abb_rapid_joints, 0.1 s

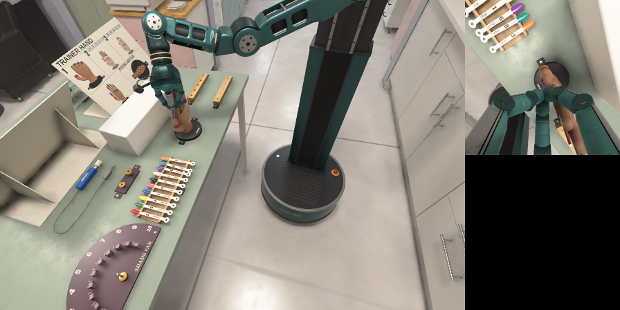R joints 57 64 48 40 -107 97, 451 -464 1049, 1 -9 -100, -79 -61 4, 0, tips 0 -5 152, 7 4 152, -6 3 151. Torso joints 701. Base. Camera 917 9 1556, -54 -30 -79, -41 91 -7
MoveAbsJ [57.4,63.8,48.4,39.8,-106.8,97.3], vmax, fine, tool0;
g_MoveTo 0.0;
Set_thumb [0.0,-5.3,151.8];
Set_index [7.3,4.2,152.2];
Set_middle [-6.0,3.5,151.4];
Set_torso [701.3];
Set_base [0.0,0.0,0.0];

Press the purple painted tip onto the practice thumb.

MoveAbsJ [57.4,63.7,47.8,39.7,-106.2,96.8], vmax, fine, tool0;
g_MoveTo 8.3;
Set_thumb [1.0,10.8,142.8];
Set_index [-16.2,-5.8,135.7];
Set_middle [11.1,-0.6,141.4];
